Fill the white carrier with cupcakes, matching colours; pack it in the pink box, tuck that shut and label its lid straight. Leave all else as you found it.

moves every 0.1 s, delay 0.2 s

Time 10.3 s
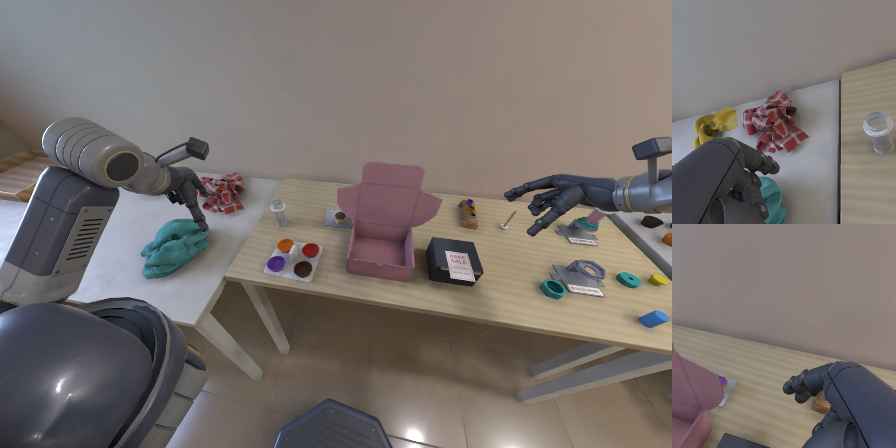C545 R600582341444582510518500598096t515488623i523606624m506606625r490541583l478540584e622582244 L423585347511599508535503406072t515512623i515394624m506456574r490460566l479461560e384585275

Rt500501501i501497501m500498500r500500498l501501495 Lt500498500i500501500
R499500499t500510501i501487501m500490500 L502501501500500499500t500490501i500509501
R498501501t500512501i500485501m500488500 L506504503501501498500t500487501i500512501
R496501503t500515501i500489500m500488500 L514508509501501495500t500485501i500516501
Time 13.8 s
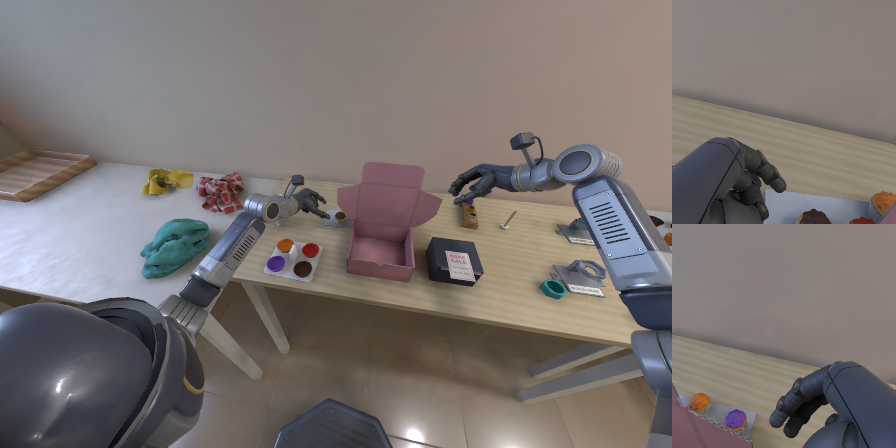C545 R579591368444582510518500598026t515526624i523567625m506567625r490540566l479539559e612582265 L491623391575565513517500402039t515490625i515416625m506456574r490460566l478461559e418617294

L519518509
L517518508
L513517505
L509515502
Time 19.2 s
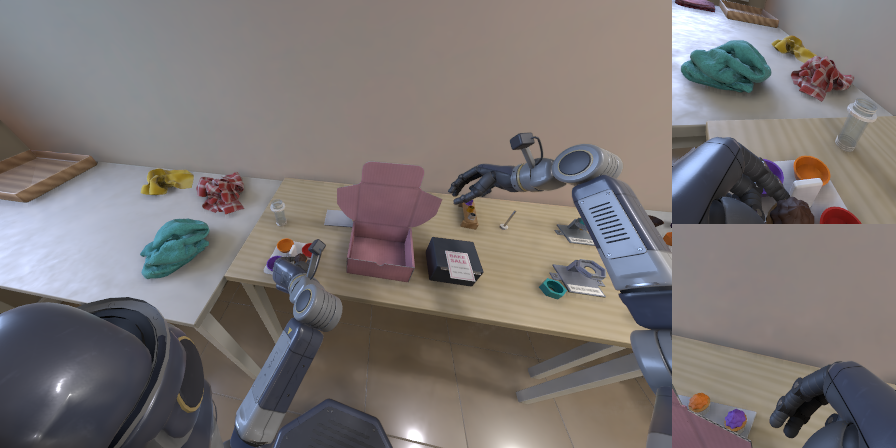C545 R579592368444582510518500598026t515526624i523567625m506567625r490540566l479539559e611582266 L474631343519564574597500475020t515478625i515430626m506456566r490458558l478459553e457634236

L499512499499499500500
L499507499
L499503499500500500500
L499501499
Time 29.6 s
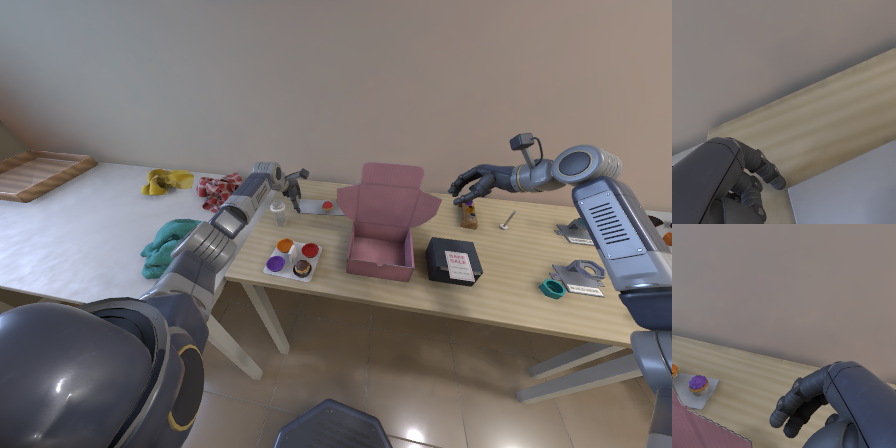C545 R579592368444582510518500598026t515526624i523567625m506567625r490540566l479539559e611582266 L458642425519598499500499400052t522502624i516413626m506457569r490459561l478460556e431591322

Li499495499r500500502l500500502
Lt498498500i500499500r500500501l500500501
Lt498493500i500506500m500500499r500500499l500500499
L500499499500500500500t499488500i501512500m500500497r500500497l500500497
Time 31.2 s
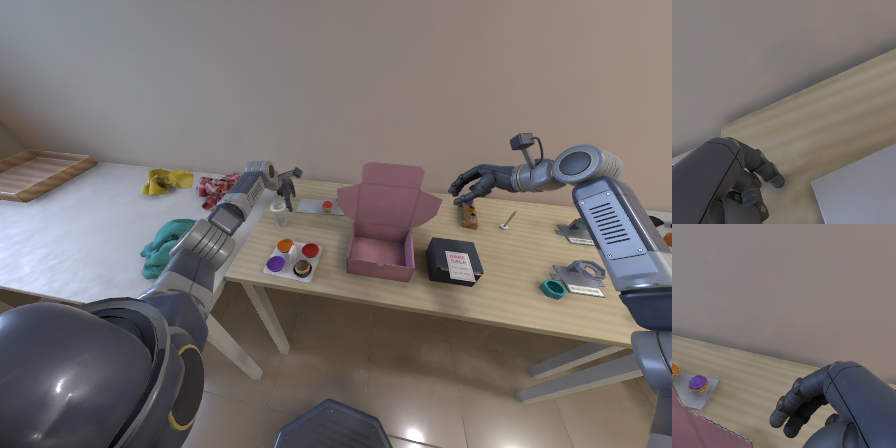C545 R579592368444582510518500598026t515526624i523567625m506567625r490540566l479539559e612582265 L455641425518598500500500400045t515495624i515414626m506456574r490460566l479461559e431590322

L513477487502493491500t500498500i500503500m500500501r500500501l501500500
L517484483502491488500m500500501r500500501l500500501
L521490480503489486500t500501500i500501500l500500501
L521491479504488486500t500495499i500506499m500500499r500500499l500500499
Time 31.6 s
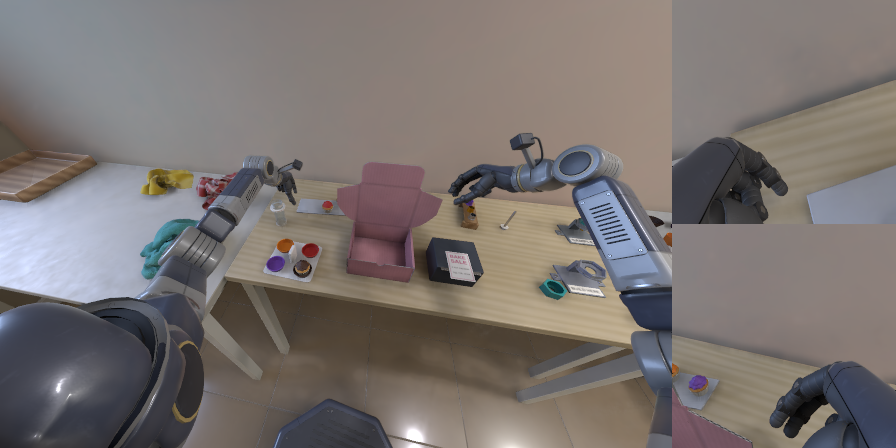C545 R579592368444582510518500598026t515526624i523567625m506567625r490540566l479539559e612582265 L461632421529595505510503401035t515489625i515420626m506456574r490460566l479461559e425595317

L521489480504489486500t500498500i500499500m500500501r501500500l501500500e494521483
L520488479503489485500t500499500m500500501r501500500e497520484
L520489478503489485500i500496500m500500501r500500501l500500501e501522483
L520491478503489485500e505523482
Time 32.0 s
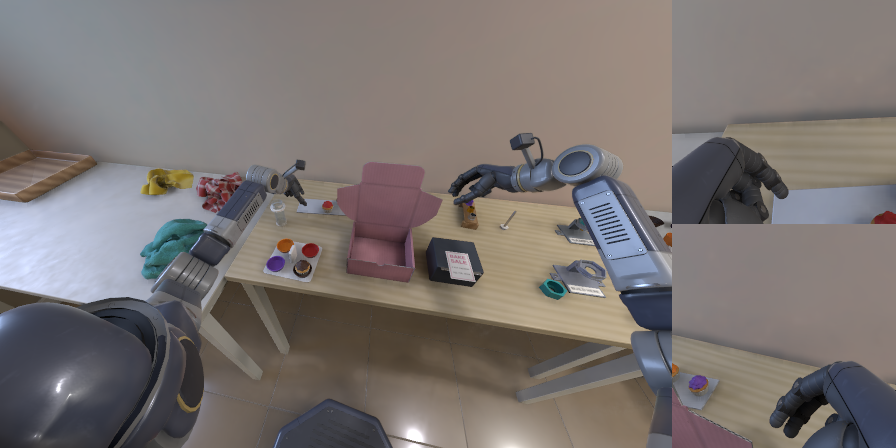C545 R579592368444582510518500598026t515526624i523567625m506567625r490540566l479539559e612582265 L471628413547586518528504404033t515487625i515420626m506456575r491460566l479461559e421605308

L518492479503489486500e508522482
L513494483502491490500e507517486
L509497488501495493500
L505499494501498497500
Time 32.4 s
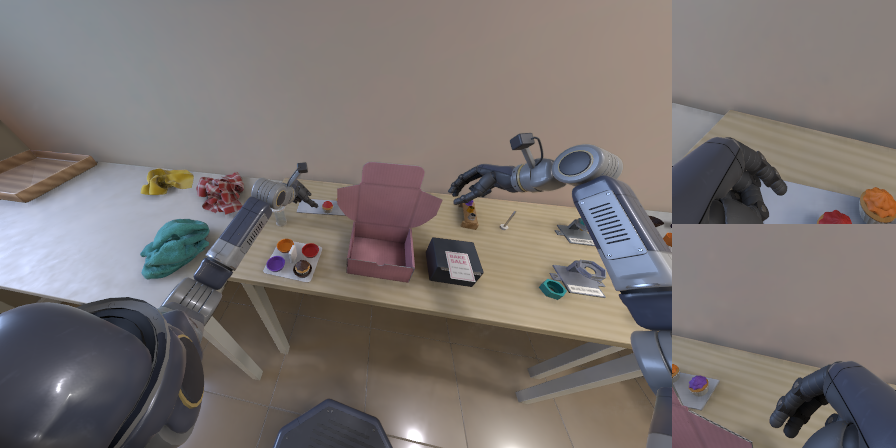C545 R579592368444582510518500598026t515526624i523567625m506567625r490540566l479539559e612582265 L479624405559575530544501410034t515487625i515419625m506456575r490460566l478461560e424615301

hold
hold
hold
hold
L499499499
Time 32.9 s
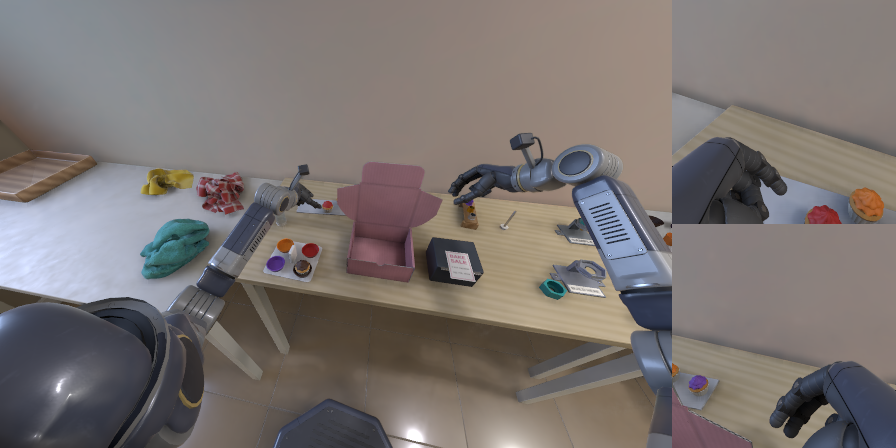C545 R579592368444582510518500598026t515526624i523567625m506567625r490540566l479539559e612582265 L480624403561573532545501411034t515487625i515419625m506456575r490460566l478461560e424616299

L499498499
L500498499
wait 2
L502502501t500501500i500499500
L506505505t500504500i500497500
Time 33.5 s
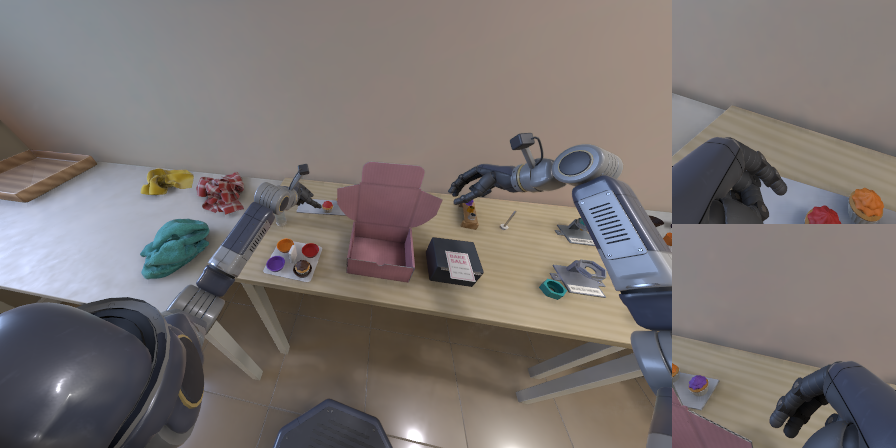C545 R579592368444582510518500598026t515526624i523567625m506567625r490540566l479539559e612582265 L480623403561573532545501411034t515487625i515419625m506456575r490460566l478461560e424616299

L511510509i500497500
L515513512500500499500
L515516513
L514516512500500500500
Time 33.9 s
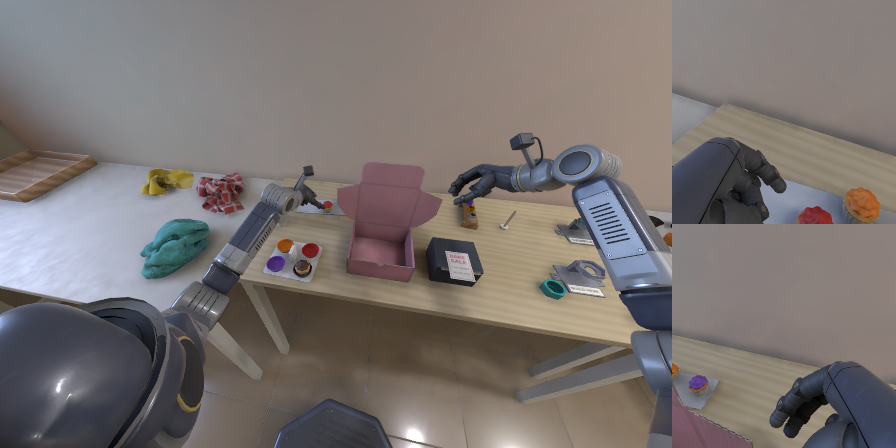C545 R579592368444582510518500598026t515526624i523567625m506567625r490540566l479539559e612582265 L485628407561573531545500411039t515490625i515416625m506456575r490460566l478461560e428616302

L511516508
L507514505
L504512502
L502508500
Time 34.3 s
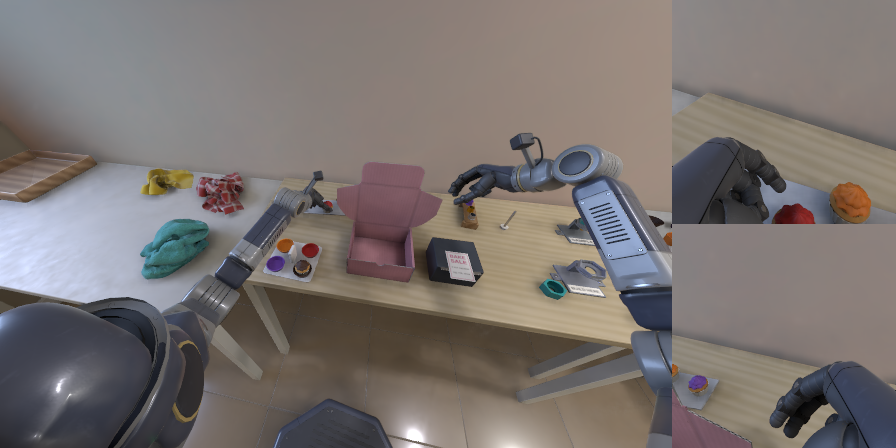C545 R579592368444582510518500598026t515526624i523567625m506567625r490540566l479539559e612582265 L490635412561573531545500411039t515491625i515416625m506456575r490460566l478461560e432615304

L501504499
hold
hold
hold
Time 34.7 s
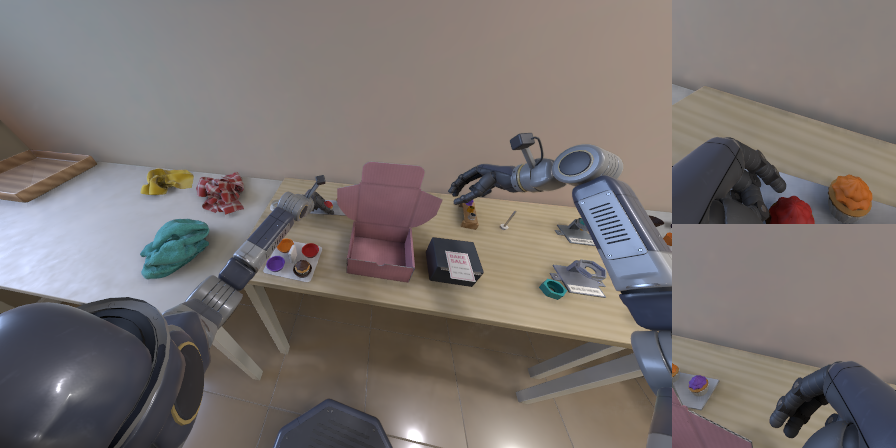C545 R579592368444582510518500598026t515526624i523567625m506567625r490540566l479539559e612582265 L490638412561573531545500411039t515491625i515416625m506456575r490460566l478461560e433616304

Lt500492500i500509500
Lt500489500i500512500
Lt500489500i500512500
Lt500490500i500505500
Lt500501500i500501500
Lt501497499i501506499m500500498r500500498l501500498
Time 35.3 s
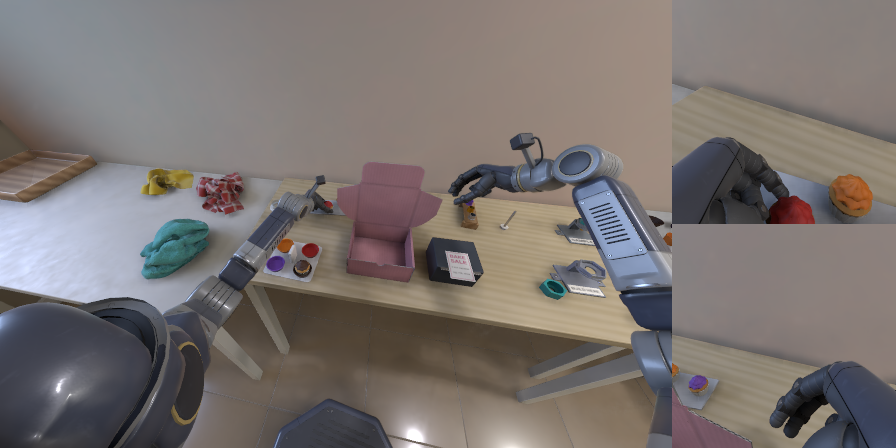C545 R579592368444582510518500598026t515526624i523567625m506567625r490540566l479539559e612582265 L490638412561573531545500411025t515481625i515427626m506456575r490460566l478461560e433616304

Lt501497499i501508499m500500497r500500497l501500497
Lt501493499i501509499m500500497
L500496499t500492499i500507499m500500497r500500497l501500497
L500490499m500500497r500500497e497494505
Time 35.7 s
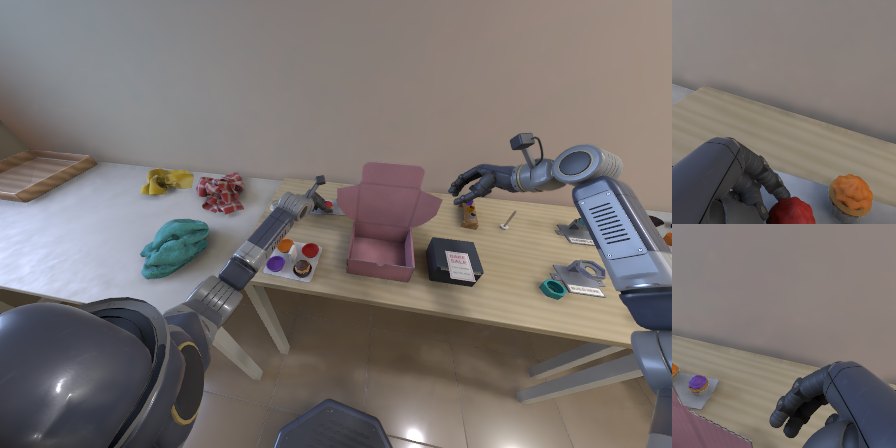C545 R579592368444582510518500598026t515526624i523567625m506567625r490540566l479539559e612582265 L490638412561573531545500411024t515482625i516429625m506456572r490460564l479461557e433616304

L498484493500502500500m500500497r500500497l500500498
L495481482500507500500m500500497r500500497l500499498
L492485469500512500500
L488492459500515500500m500500497r500499498
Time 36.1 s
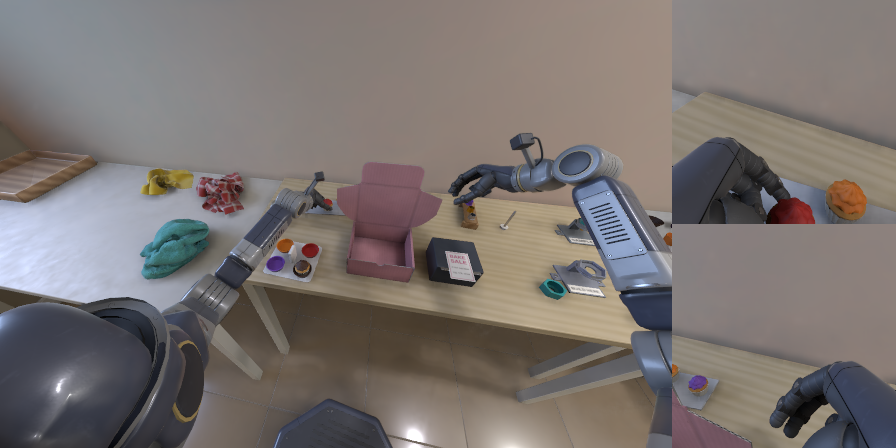C545 R579592368444582510518500598026t515526624i523567625m506567625r490540566l479539559e612582265 L489632408562573528541500409022t515480625i515429625m506456568r490460560l479461555e429615303

L486496454499517500500m500499498l500499499e477510471
L486495453499519500500e478507472
L486493453500519500500e481506472
L485492453500519500500r499499499
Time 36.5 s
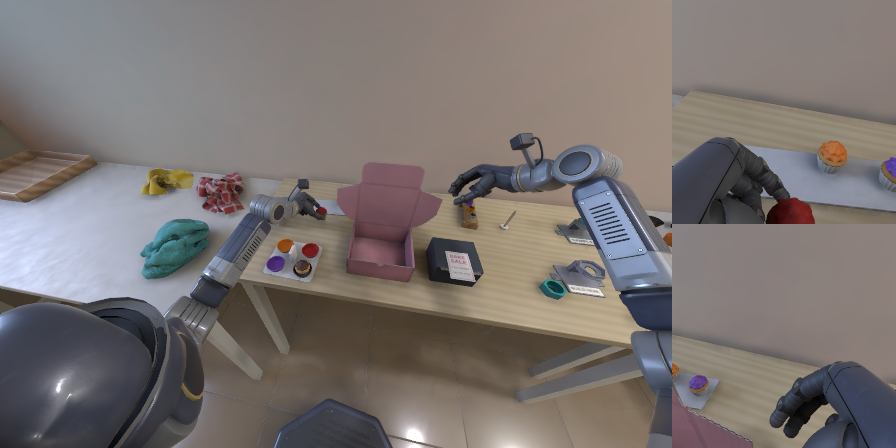C545 R579592368444582510518500598026t515526624i523567625m506567625r490540566l479539559e612582265 L484629389567573512518500402022t515480624i515429625m506456566r490459559l479459553e420620291

L486493454499518500500
L488494458499517500500
L490495467499514500500
L493497477500509500500
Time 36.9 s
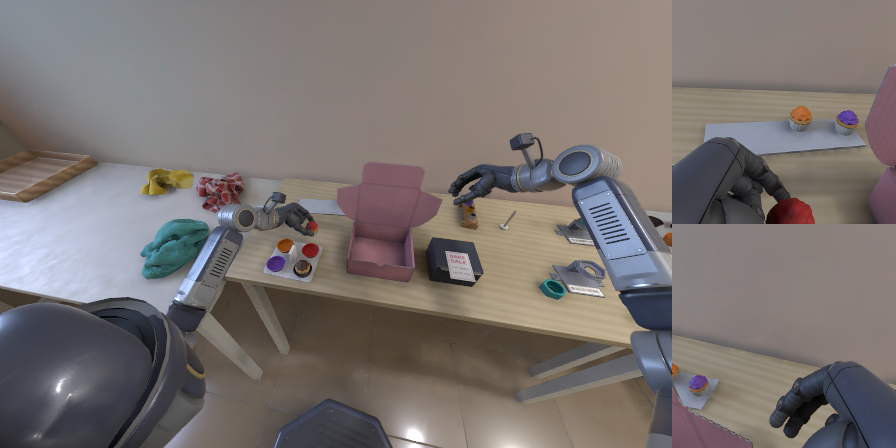C545 R579592368444582510518500598026t515526624i523567625m506567625r490540566l479539559e612582265 L478626369568573494492500400022t515480624i515430625m506455566r490459558l478459553e415623279

L496498487500505500500e496499495
hold
Lt500493499i501507499r500499500
hold
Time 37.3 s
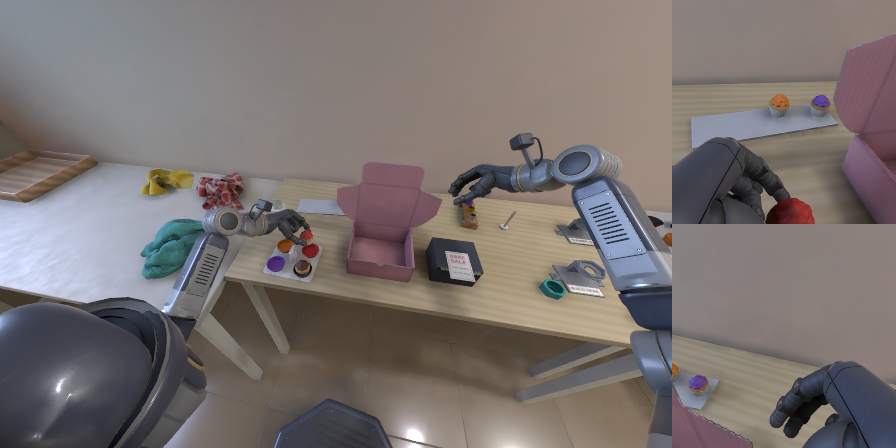C545 R579592368444582510518500598026t515526624i523567625m506567625r490540566l479539559e612582265 L476625363567573488483500401022t515479624i515430625m506455566r490459558l478459553e414623276

hold
L501504499
L502510498
L503515498500500499500
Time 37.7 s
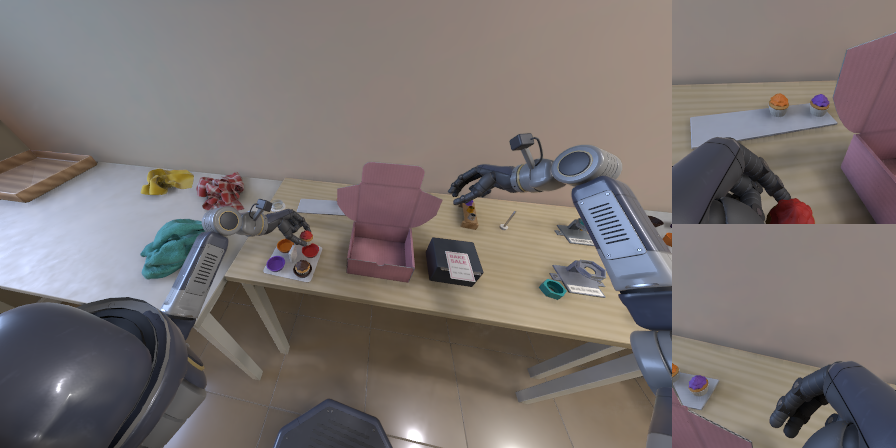C545 R579592368444582510518500598026t515526624i523567625m506567625r490540566l479539559e612582265 L476626363567573488483500402021t515479624i515430625m506455566r490458558l478459553e414623276

L504519499
L503519499
L501516499
L500512499
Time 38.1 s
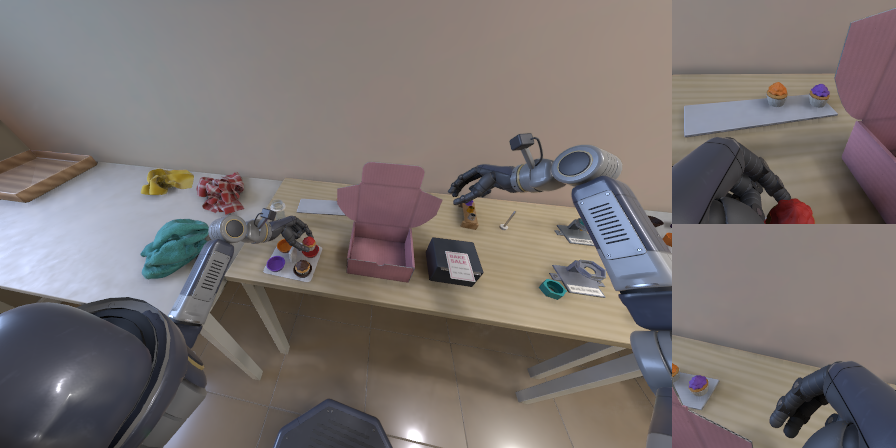C545 R579592368444582510518500598026t515526624i523567625m506567625r490540566l479539559e612582265 L478634362568573488483500402021t514479624i515431625m506455566r490458558l478459553e418626273

L500508499
hold
L500501499
L500500499
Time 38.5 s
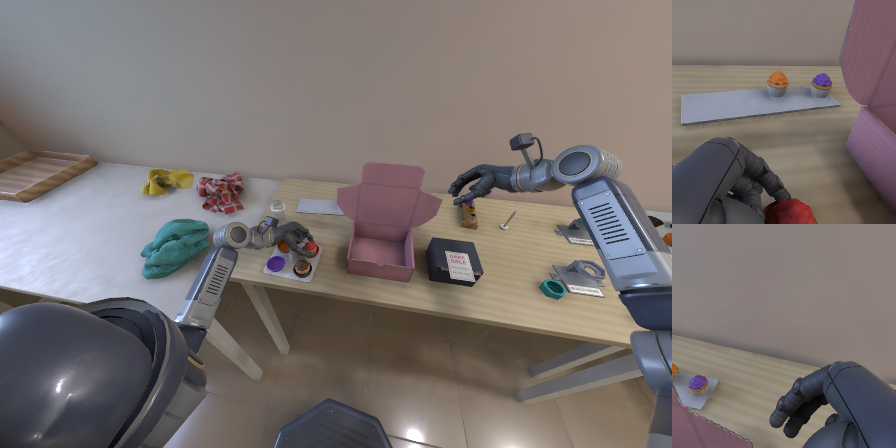C545 R579592368444582510518500598026t515526624i523567625m506567625r490540566l479539559e612582265 L478638362568573488483500402021t514479624i515431625m506455566r490458558l478459553e419628272

hold
Lt500495499i500504499
L500499499t500498500i500502500
L500498499t500501500i500499500
Lt500502500i500498500
L499497499t500503500i500497500
L498494499t500504500i500496500
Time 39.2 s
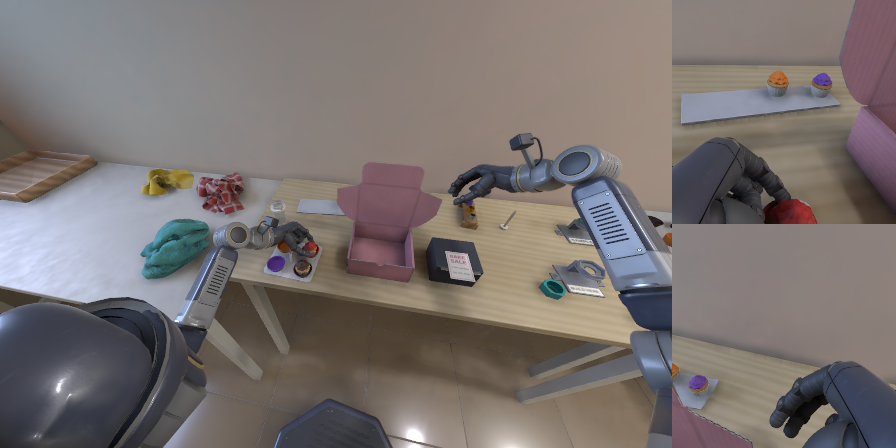C545 R579592368444582510518500598026t515526624i523567625m506567625r490540566l479539559e612582265 L478638362567573488483500402023t514481625i515429625m506455566r490458558l478459553e419627272

L497489500t500507500i500491500m500501504r500500502l500500502e492494506
L496480503t501504500m500500506
L495473508500497500500m500500506r500503504l501502503
L503474519500491499500m500500504r500502504l501502503
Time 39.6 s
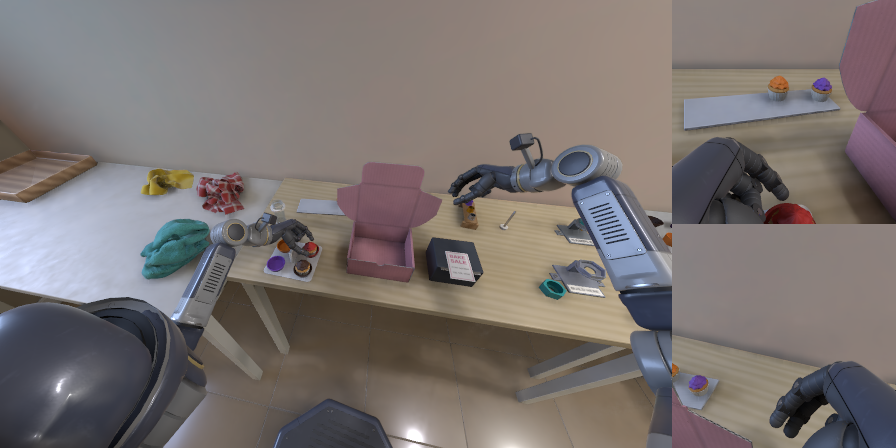C545 R579592368444582510518500598026t515526624i523567625m506567625r490540566l479539559e612582265 L477633363567573488483500401033t514487625i515421626m506456569r490458560l478459554e416625274

L511480531501486498500m500501503r500501505l500501504
L515489538501484497500
L516496540501483497500m500500501l500500502e508493525
L516499541501482497500e511494525
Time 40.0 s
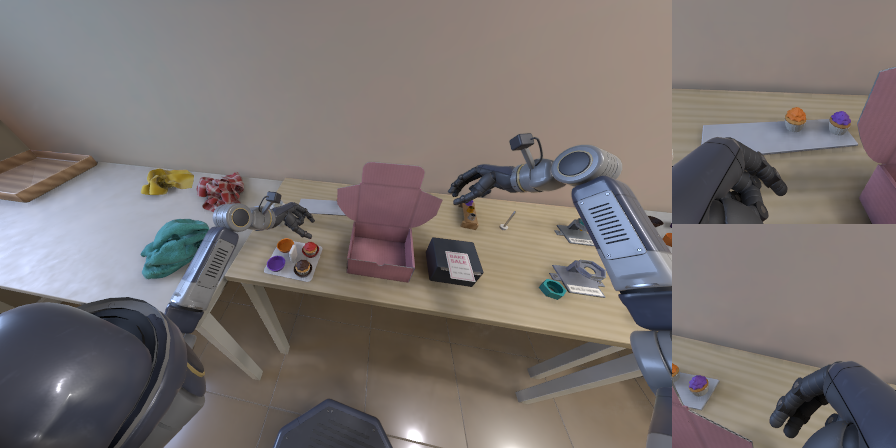C545 R579592368444582510518500598026t515526624i523567625m506567625r490540566l479539559e612582265 L480624376570571501501500400034t515487624i515420625m506457574r490460565l478461559e416622284

L516500541501482497500e516495526
L517500541501482497500e520494527
L517500541501482497500e523493527
L515500538501483497500e525492526
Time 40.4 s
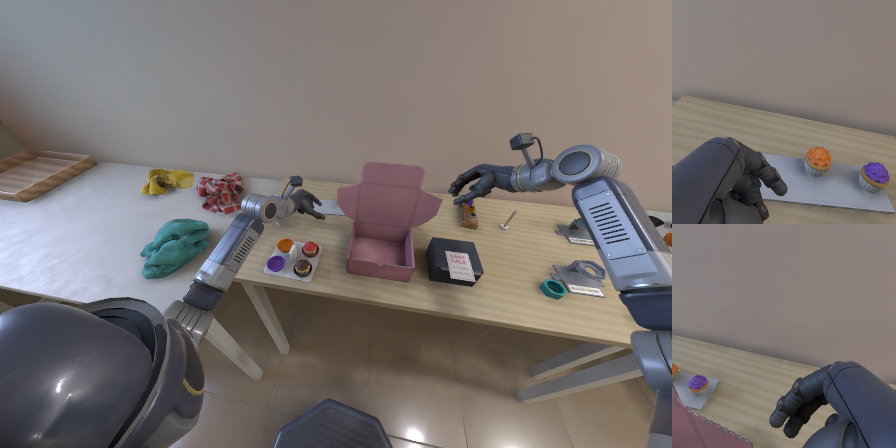C545 R579592368444582510518500598026t515526624i523567625m506567625r490540566l479539559e612582265 L488624396571568520527500404034t515487625i515420625m506456574r490460566l478461559e422618295

L514499533501484498500e524491523
L510499524501488498500
L505500514501493499500
L502500506
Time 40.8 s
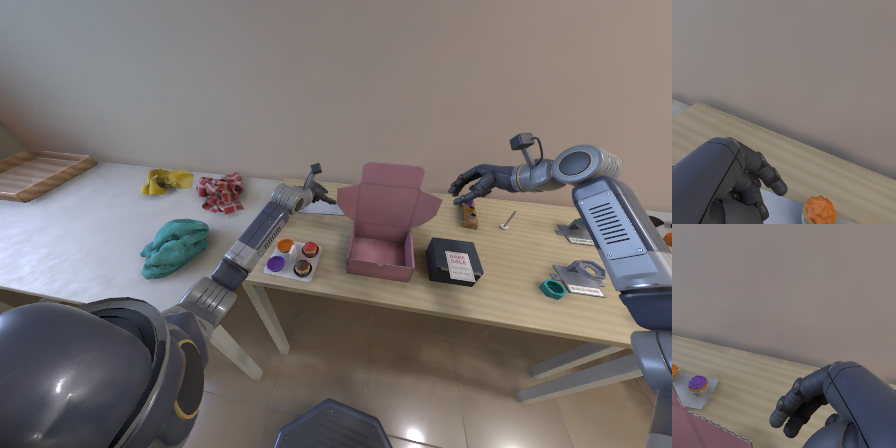C545 R579592368444582510518500598026t515526624i523567625m506567625r490540566l479539559e612582265 L494623411567565536547500412034t515487625i515420625m506456574r490460566l478461559e432615305

hold
L499499499500499500500
hold
hold
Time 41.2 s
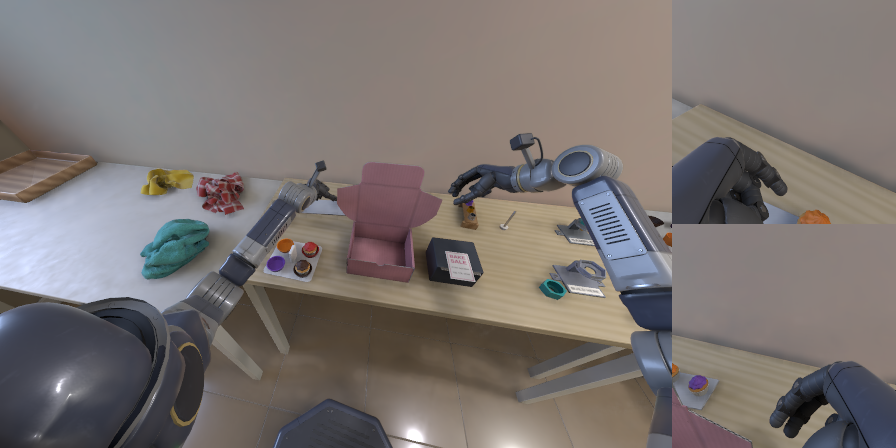C545 R579592368444582510518500598026t515526624i523567625m506567625r490540566l479539559e612582265 L494623413566565538550500413034t515487625i515420625m506456574r490460566l478461559e433614306

L504504503t500504500i500496500
L508509507
L513515513t500503500
L517520517
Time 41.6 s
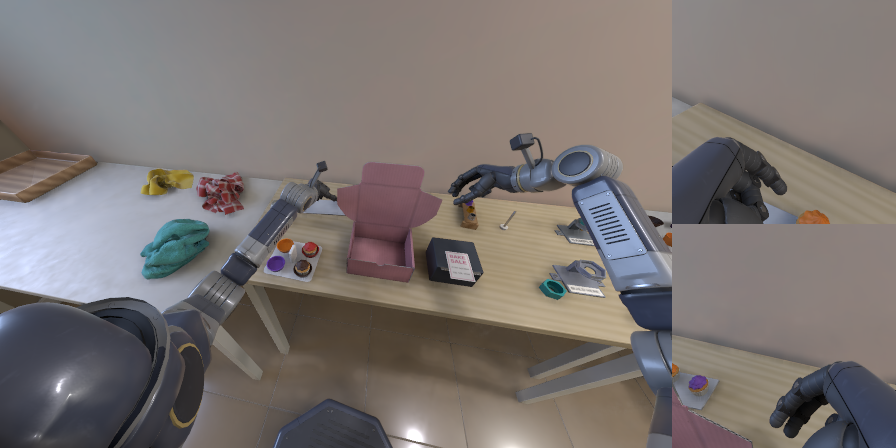C545 R579592368444582510518500598026t515526624i523567625m506567625r490540566l479539559e612582265 L496625415566565538550500413038t515490625i515417625m506456574r490460566l478461559e435614307

L516521514501500500500
L511519509
L506516505
L503511502
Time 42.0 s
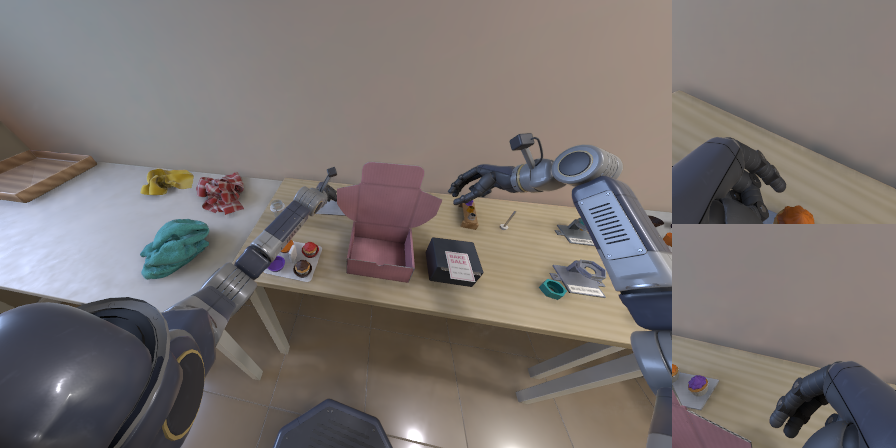C545 R579592368444582510518500598026t515526624i523567625m506567625r490540566l479539559e612582265 L503635421566564538549500413039t515490625i515416625m506456574r490460566l478461559e441612310

L502506500
hold
hold
hold
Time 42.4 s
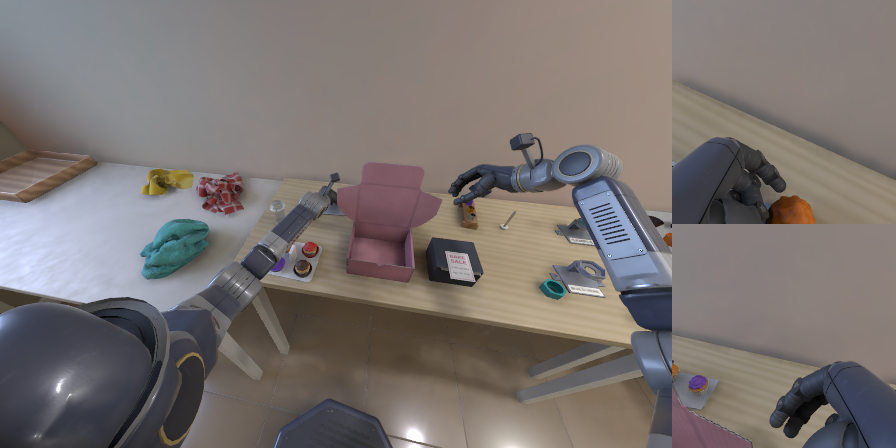C545 R579592368444582510518500598026t515526624i523567625m506567625r490540566l479539559e612582265 L504638422566564538550500413039t515490625i515416625m506456574r490460566l478461559e443612311

Lt500491500i500508500
Lt500488500i500512500
Lt500488500i500512500
Lt500498500i500501500
Lt500497499i500504499m500500499r500500499l501500499
Lt501496499i501506499m500500497r500500497l501500497
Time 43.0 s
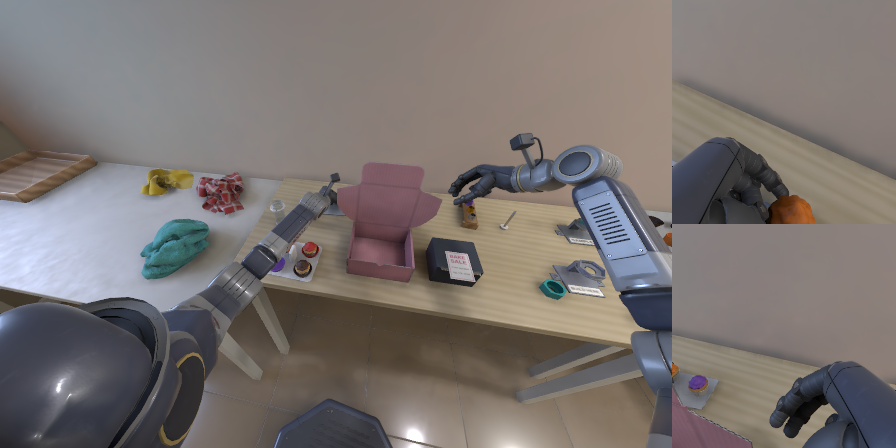C545 R579592368444582510518500598026t515526624i523567625m506567625r490540566l479539559e612582265 L504638422566564538550500413024t515480625i515426626m506456574r490460566l478461559e443612311

L499496499t501494499i501508499
L499490499m500500497r500500497l501500497
L496482495t500494499m500500497r500500497l500500498e493497502
L489476488t500493499m500500497l500500498e486501497
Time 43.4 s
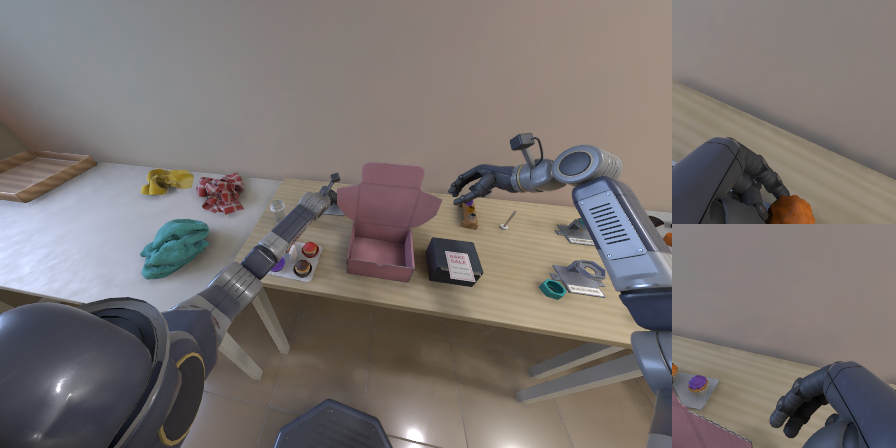C545 R579592368444582510518500598026t515526624i523567625m506567625r490540566l479539559e612582265 L504637422566564538550500413023t515480624i515428625m506456571r490460563l479461557e443612311

L479477478500499500500m500500497r500499497l500499498e481508487
L471486468e477517476
L467493462m500500497e478521468
L467497460500500499500t501495499m500499498r500499499l500499499e481522464
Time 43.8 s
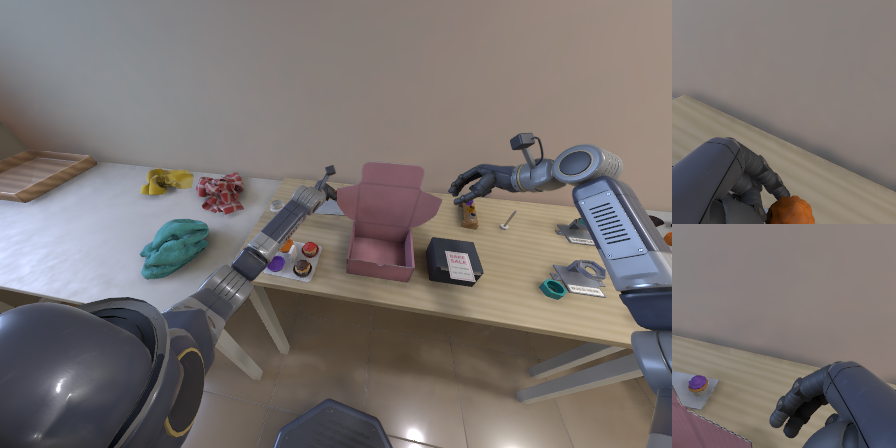C545 R579592368444582510518500598026t515526624i523567625m506567625r490540566l479539559e612582265 L497628415566564539551500414022t515479624i515428625m506456568r490459560l479460554e434616305

L467498460e485521461
L468499459500499500500e491520459
L468498458e496519458
L468499458e501518457
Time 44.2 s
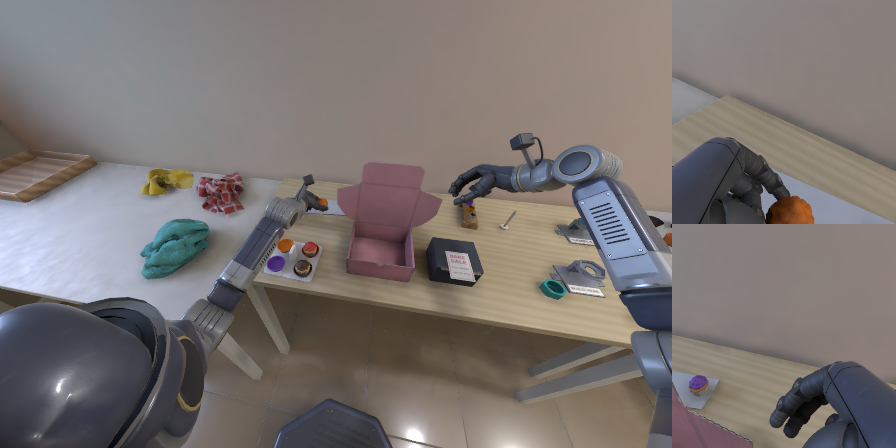C545 R579592368444582510518500598026t515526624i523567625m506567625r490540566l479539559e612582265 L483627398566564540551500414022t515479624i516428625m506455565r490458559l478459553e428626287

L467500459499500500500e507516457
L467500460e514514458
L468500462e520512461
L470500466500500500500e523509468
